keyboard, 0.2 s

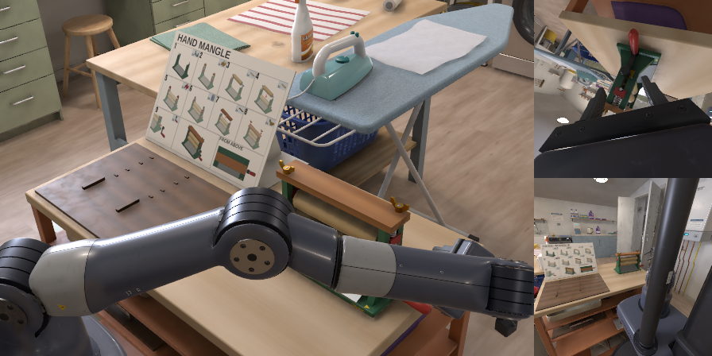R 238 722 810, -24 56 79, -56 59 -58, 65. Base. Camera 860, -2 55 84, 100 4 0

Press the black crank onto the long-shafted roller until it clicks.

> d5 r18 s13
